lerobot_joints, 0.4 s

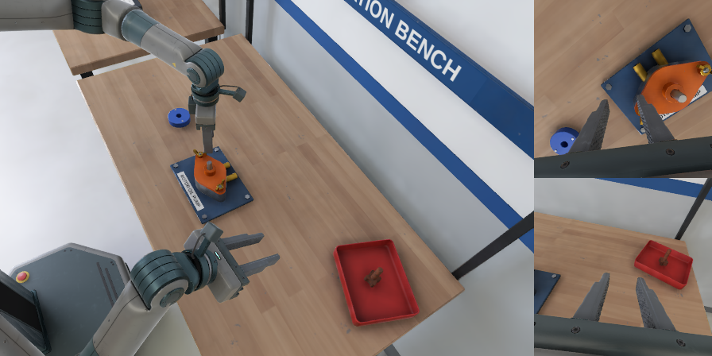R joints 4 32 18 130 -142 81 5, 592 -433 187, 81 6 -58, 8 -100 0, 46. L joints 76 7 -86 74 -104 89 38, 650 -35 83, -1 1 -100, -48 -88 0, 48. Torso joints 812. Camera 383 -685 910, 35 46 -82, 86 -51 8
{"right_j1.pos": 4.3, "right_j2.pos": 32.4, "right_j3.pos": 17.8, "right_j4.pos": 129.8, "right_j5.pos": -142.0, "right_j6.pos": 81.4, "right_j7.pos": 5.4, "right_grip.pos": 36, "left_j1.pos": 75.7, "left_j2.pos": 7.3, "left_j3.pos": -86.0, "left_j4.pos": 74.3, "left_j5.pos": -104.0, "left_j6.pos": 88.7, "left_j7.pos": 38.4, "left_grip.pos": 38, "t1.pos": 811.5}

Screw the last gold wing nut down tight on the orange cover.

{"right_j1.pos": 4.3, "right_j2.pos": 32.4, "right_j3.pos": 17.8, "right_j4.pos": 129.9, "right_j5.pos": -142.0, "right_j6.pos": 81.4, "right_j7.pos": 5.4, "right_grip.pos": 36, "left_j1.pos": 74.9, "left_j2.pos": 8.7, "left_j3.pos": -86.6, "left_j4.pos": 83.0, "left_j5.pos": -105.1, "left_j6.pos": 89.4, "left_j7.pos": 45.7, "left_grip.pos": 38, "t1.pos": 811.6}
